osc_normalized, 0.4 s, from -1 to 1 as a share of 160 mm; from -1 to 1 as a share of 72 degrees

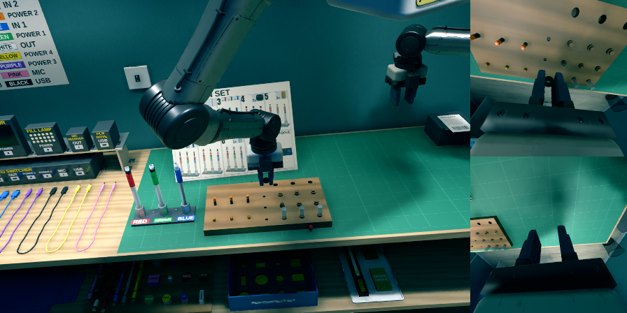R 210 -260 249, 0 0 -100, -39 -92 0, 32. L 254 194 126, 0 0 -100, -47 -88 0, 15. Base. Camera -465 608 770, 75 -34 -56, -47 -88 -9

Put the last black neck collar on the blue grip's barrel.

[0.000, 0.000, 0.000, 0.000, 0.000, 0.000, 0.31, 0.268, 0.443, 0.226, 0.000, 0.000, 0.000, 0.78, 0.000, 0.000, 0.000]
